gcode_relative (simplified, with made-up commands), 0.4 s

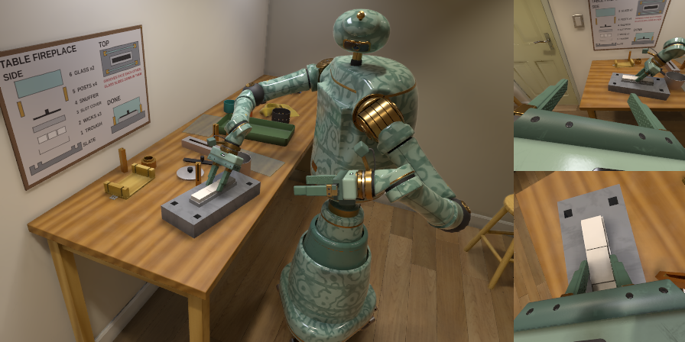R 526 100 83, 39 38 -84, 70 -71 0, 39. L 327 451 301, 87 -42 -26, -49 -82 -29, 110. Base. Camera 572 1169 761, -15 -85 -50, -99 14 6

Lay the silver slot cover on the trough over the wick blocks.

T1 G91 G1 X0.0 Y0.0 Z0.4 A-0.3 B-0.1 C0.0 S77.9
